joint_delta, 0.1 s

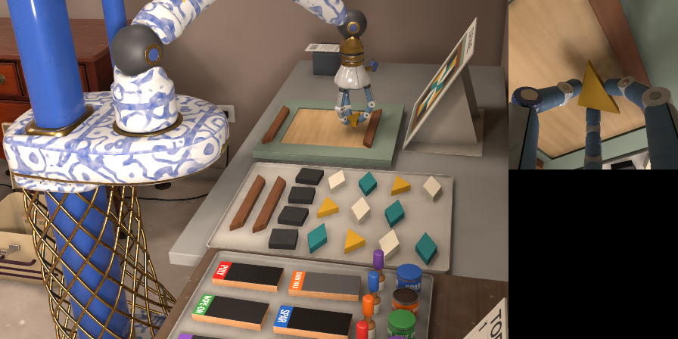R joints -66 63 -40 80 45 53 74, 470 367 854, 0 0 -100, 50 -87 0, 29, tips 0 -22 146, 20 11 146, -20 11 146. Torso joints 587. Base. Camera 718 -1303 1594, -27 84 -46, 96 27 -7

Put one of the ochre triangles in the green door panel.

R505509508501506483490485t500503499i496497498m503499499 B500500500
